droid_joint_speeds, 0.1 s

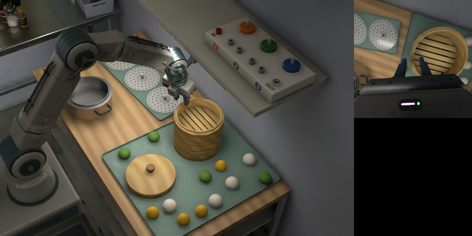R joints -1 30 -3 95 10 43 -30, 640 12 189, 21 9 -97, 37 -93 -1, 34. Torso joints 537. Base. Camera -55 -1014 1442, 37 56 -74, 85 -53 2

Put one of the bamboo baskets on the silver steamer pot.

[0.00, 0.05, 0.02, 0.09, 0.01, -0.14, -0.01, 0.69, -0.001, 0.000, 0.000, 0.00]
